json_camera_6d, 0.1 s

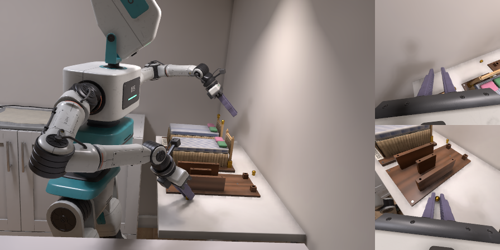R 2 239 1170, 40 61 68, 72 25 -64, 15. L 227 -59 1658, 63 77 11, -15 26 -95, 24. Base. Camera 1473, 10 -96 -27
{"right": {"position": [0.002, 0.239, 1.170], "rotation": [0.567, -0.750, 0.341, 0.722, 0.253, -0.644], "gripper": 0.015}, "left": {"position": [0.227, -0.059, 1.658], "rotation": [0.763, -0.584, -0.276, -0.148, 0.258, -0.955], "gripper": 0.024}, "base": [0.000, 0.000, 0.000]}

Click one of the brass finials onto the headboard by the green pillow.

{"right": {"position": [0.004, 0.217, 1.165], "rotation": [0.567, -0.749, 0.341, 0.721, 0.252, -0.645], "gripper": 0.000}, "left": {"position": [0.227, -0.059, 1.658], "rotation": [0.763, -0.584, -0.276, -0.148, 0.258, -0.955], "gripper": 0.024}, "base": [0.000, 0.000, 0.000]}
